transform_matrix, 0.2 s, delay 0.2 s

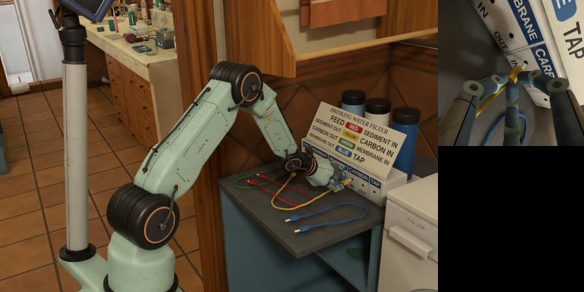R 676 -36 767, 76 -22 -61, 5 -92 39, 10, tips 0 -13 150, 16 9 146, -6 5 145. Base. Camera -432 -716 1487, 60 69 -41, 73 -68 -7
matrix: 0.643 0.050 0.765 0.676 0.330 -0.919 -0.217 -0.036 0.692 0.391 -0.607 0.767; gripper: 0.010; thumb: 0.000 -0.013 0.150; index: 0.016 0.009 0.146; middle: -0.006 0.005 0.145
base: 0.000 0.000 0.000

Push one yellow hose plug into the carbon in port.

matrix: 0.673 0.071 0.737 0.685 0.326 -0.922 -0.208 -0.039 0.665 0.380 -0.643 0.770; gripper: 0.000; thumb: 0.000 -0.008 0.148; middle: 0.000 -0.002 0.141
